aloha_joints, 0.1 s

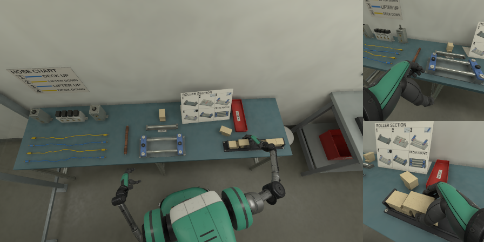R joints -6 63 -1 58 125 -54 -35, 403 -546 82, 10 60 -80, 99 -17 -1, 44, tips 15 15 124, 21 74 125, 4 74 125, -13 73 121, -27 72 109. L joints -24 14 34 132 56 -74 18, 352 307 191, 18 -58 -79, -95 -31 1, 76, tips 15 -1 125, 21 -92 126, 4 -93 125, -12 -93 122, -28 -94 107. Torso joints 408. Base. Camera 95 66 1511, 40 -11 -91, -26 -97 1
[-0.414, 0.240, 0.586, 2.311, 0.969, -1.283, 0.322, 0.79, 0.015, -0.001, 0.125, 0.021, -0.092, 0.126, 0.004, -0.093, 0.125, -0.012, -0.093, 0.122, -0.028, -0.094, 0.107, -0.103, 1.107, -0.016, 1.020, 2.184, -0.934, -0.602, 0.46, 0.015, 0.015, 0.124, 0.021, 0.074, 0.125, 0.004, 0.074, 0.125, -0.013, 0.073, 0.121, -0.027, 0.072, 0.109, 0.408, 0.000, 0.000, 0.000]

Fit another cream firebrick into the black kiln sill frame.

[-0.415, 0.240, 0.587, 2.311, 0.970, -1.283, 0.321, 0.80, 0.015, -0.002, 0.125, 0.021, -0.093, 0.126, 0.004, -0.093, 0.125, -0.012, -0.093, 0.122, -0.028, -0.094, 0.108, -0.111, 1.098, -0.012, 1.032, 2.181, -0.923, -0.616, 0.31, 0.015, 0.041, 0.119, 0.021, 0.061, 0.123, 0.004, 0.067, 0.123, -0.012, 0.069, 0.121, -0.027, 0.071, 0.109, 0.408, 0.000, 0.000, 0.000]
